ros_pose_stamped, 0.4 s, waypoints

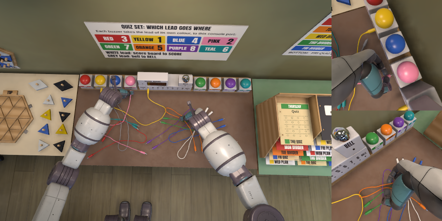R 770 -369 91, 2 57 -82, 40 -75 -52, 10, tips 24 37 133, 26 80 136, 9 54 92. L 915 -37 44, 30 -67 -68, -5 -72 69, 0, tips 25 -43 134, 27 -68 136, 9 -56 78. Base. Camera 550 -255 1236, 22 0 -98, 2 -100 1
right_pose: {position: {x: 0.7702, y: -0.3690, z: 0.0913}, orientation: {x: -0.933, y: -0.194, z: -0.071, w: 0.293}}
right_gripper: {position: 0.0101}
right_thumb: {thumb_x: 0.0237, thumb_y: 0.0369, thumb_z: 0.1329}
right_index: {index_x: 0.0264, index_y: 0.0804, index_z: 0.1356}
right_middle: {middle_x: 0.0087, middle_y: 0.0543, middle_z: 0.0925}
left_pose: {position: {x: 0.9145, y: -0.0371, z: 0.0444}, orientation: {x: 0.917, y: 0.033, z: 0.148, w: 0.370}}
left_gripper: {position: 0.0000}
left_thumb: {thumb_x: 0.0254, thumb_y: -0.0426, thumb_z: 0.1337}
left_index: {index_x: 0.0273, index_y: -0.0681, index_z: 0.1361}
left_middle: {middle_x: 0.0089, middle_y: -0.0560, middle_z: 0.0784}
base: {forward: 0.0000, left: 0.0000, turn_left: 0.000}

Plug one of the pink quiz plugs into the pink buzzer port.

right_pose: {position: {x: 0.7699, y: -0.3689, z: 0.0915}, orientation: {x: -0.933, y: -0.194, z: -0.071, w: 0.293}}
right_gripper: {position: 0.0103}
right_middle: {middle_x: 0.0087, middle_y: 0.0543, middle_z: 0.0926}
left_pose: {position: {x: 0.9179, y: -0.0372, z: 0.0445}, orientation: {x: 0.917, y: 0.033, z: 0.149, w: 0.369}}
left_gripper: {position: 0.0001}
left_thumb: {thumb_x: 0.0263, thumb_y: -0.0497, thumb_z: 0.1306}
left_index: {index_x: 0.0283, index_y: -0.0616, index_z: 0.1331}
left_middle: {middle_x: 0.0089, middle_y: -0.0561, middle_z: 0.0784}
base: {forward: 0.0001, left: 0.0000, turn_left: 0.000}
